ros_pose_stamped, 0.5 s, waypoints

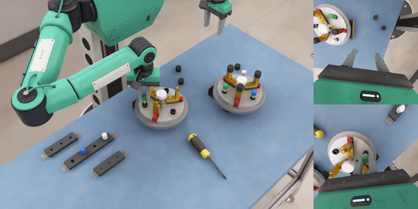R 411 -175 130, 0 0 -100, -71 -71 0, 17. L 395 181 246, 0 -1 -100, -100 0 0, 56. Base. Camera 1135 -741 1116, -50 43 -75, 66 75 0
right_pose: {position: {x: 0.4106, y: -0.1745, z: 0.1299}, orientation: {x: -0.924, y: 0.382, z: -0.001, w: 0.001}}
right_gripper: {position: 0.0166}
left_pose: {position: {x: 0.3954, y: 0.1809, z: 0.2461}, orientation: {x: 0.707, y: -0.707, z: 0.004, w: 0.002}}
left_gripper: {position: 0.0563}
base: {forward: 0.0000, left: 0.0000, turn_left: 0.000}

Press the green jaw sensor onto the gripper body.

right_pose: {position: {x: 0.4101, y: -0.1743, z: 0.1177}, orientation: {x: -0.924, y: 0.382, z: -0.001, w: 0.001}}
right_gripper: {position: 0.0000}
left_pose: {position: {x: 0.3954, y: 0.1809, z: 0.2461}, orientation: {x: 0.707, y: -0.707, z: 0.004, w: 0.003}}
base: {forward: 0.0001, left: -0.0002, turn_left: 0.000}
